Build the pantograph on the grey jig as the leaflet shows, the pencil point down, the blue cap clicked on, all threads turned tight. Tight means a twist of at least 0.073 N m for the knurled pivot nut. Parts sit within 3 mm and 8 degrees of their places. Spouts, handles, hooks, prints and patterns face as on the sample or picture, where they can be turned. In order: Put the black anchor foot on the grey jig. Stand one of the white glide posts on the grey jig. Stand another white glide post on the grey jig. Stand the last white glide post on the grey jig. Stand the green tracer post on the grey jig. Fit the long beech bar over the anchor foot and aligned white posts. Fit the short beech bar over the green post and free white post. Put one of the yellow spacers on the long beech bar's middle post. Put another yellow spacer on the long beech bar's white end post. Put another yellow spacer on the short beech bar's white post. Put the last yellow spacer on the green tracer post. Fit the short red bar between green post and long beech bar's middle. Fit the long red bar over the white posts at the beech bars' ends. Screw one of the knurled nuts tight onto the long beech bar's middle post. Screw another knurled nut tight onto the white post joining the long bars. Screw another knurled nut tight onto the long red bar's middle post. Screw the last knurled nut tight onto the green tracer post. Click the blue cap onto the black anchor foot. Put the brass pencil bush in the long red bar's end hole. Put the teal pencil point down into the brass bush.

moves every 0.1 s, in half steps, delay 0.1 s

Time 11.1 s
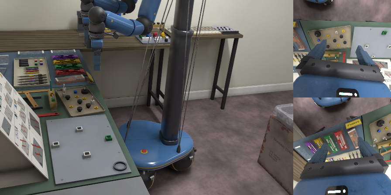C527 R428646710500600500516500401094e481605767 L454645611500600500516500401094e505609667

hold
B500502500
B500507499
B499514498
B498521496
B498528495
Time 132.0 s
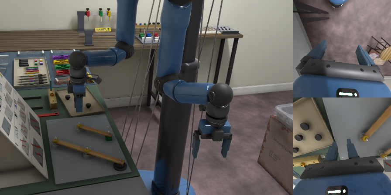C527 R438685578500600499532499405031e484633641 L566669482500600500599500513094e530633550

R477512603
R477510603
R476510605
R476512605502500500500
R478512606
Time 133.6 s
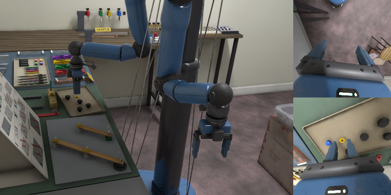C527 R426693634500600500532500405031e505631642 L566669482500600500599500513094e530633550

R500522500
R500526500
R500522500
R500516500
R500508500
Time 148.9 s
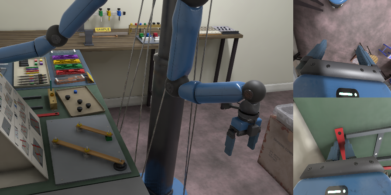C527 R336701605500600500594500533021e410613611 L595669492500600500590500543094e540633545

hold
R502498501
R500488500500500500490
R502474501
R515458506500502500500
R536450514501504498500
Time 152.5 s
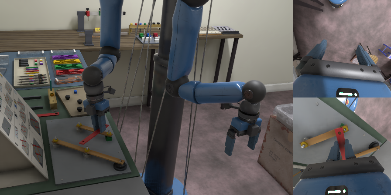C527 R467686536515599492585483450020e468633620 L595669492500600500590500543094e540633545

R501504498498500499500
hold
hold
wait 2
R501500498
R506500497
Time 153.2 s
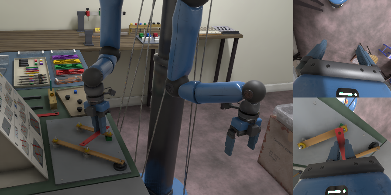C527 R467686535515598491585482450020e468633620 L595669492500600500590500543094e540633545

R509500496
R509502496
R509502496
R510502494
R510502494
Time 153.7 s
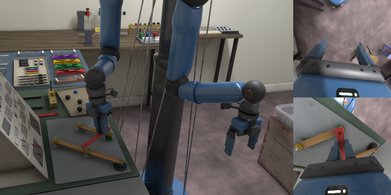C527 R470687534515598491585483450020e468633619 L595669492500600500590500543094e540633545

R505504498
R502508501
R499510502
R499508502
R500508500
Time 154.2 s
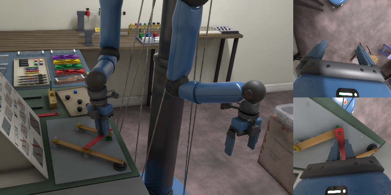C527 R471689534515598491585482450020e468633618 L595669492500600500590500543094e540633545

R501506498
R504502498
R504502498502500504500
R500502500504500509500
R499504502509500517500
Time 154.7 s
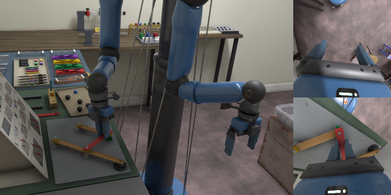C527 R471690533513599492585485450020e468633618 L595669492500600500590500543094e540633545

R500506500513500521500
R500504500511500518500
hold
hold
hold
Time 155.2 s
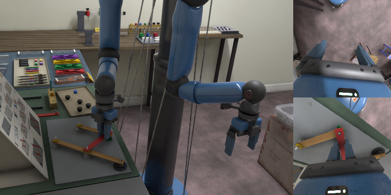C527 R471691533500600500586500449020e468633613 L595669492500600500590500543094e540633545

R500500500500500500513
hold
hold
R500500500
hold
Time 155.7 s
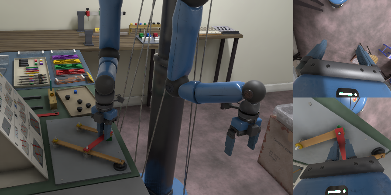C527 R471691533500600500586500449030e468633613 L595669492500600500590500543094e540633545

hold
R499496502
R499486502
R493476505500502500500
R474466517500506500500
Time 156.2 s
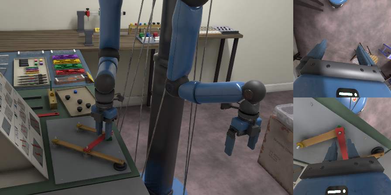C527 R471689534500600500586500449033e468633614 L595669492500600500590500543094e540633545

R454464532500512500500
R434474548500520500500
R421486559500522500500
R417494561500522500500
R417498561502524501500
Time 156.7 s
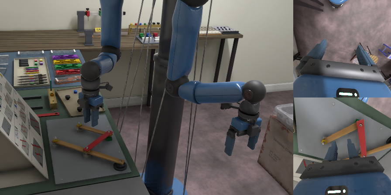C527 R454682546501600499577499436033e468633622 L595669492500600500590500543094e540633545

R418500559501524503500
R416502558501524503500
R415506560502524501500
R415510560502524501500
R415518560501522503500
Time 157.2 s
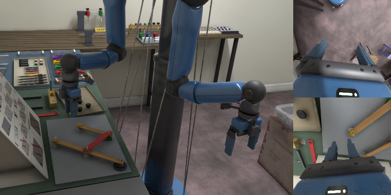C527 R431683562501600500560499420033e475632628 L595669492500600500590500543094e540633545

R418522559501522503500
R418524559502524501500
R417524557502522501500
R421522554501518503500
R432522547501516503500
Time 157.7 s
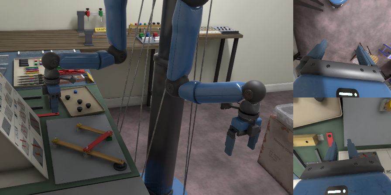C527 R409689578501600499542499409033e476633622 L595669492500600500590500543094e540633545

R451520534502514501500
R469518522502510501500
R485512510
R496506502
hold
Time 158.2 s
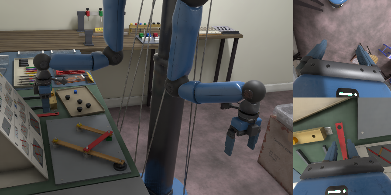C527 R399693585500600500534500406033e472633618 L595669492500600500590500543094e540633545

R500500500500502500500
hold
hold
R498508499
R497516501500502500500
R499522502500504500500
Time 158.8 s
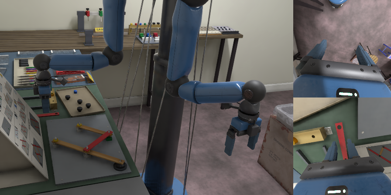C527 R399694585500600500533500406033e472633618 L595669492500600500590500543094e540633545

R500526500
R500524500
R500518500
R500510500
hold
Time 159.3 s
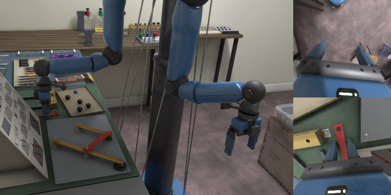C527 R399701585500600500531500405033e471633618 L595669492500600500590500543094e540633545

hold
R500500500499500502481
hold
R500500500500500500500
hold
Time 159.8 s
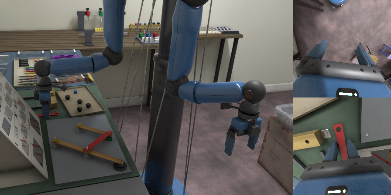C527 R399701585500600500531500405033e472633618 L595669492500600500590500543094e540633545

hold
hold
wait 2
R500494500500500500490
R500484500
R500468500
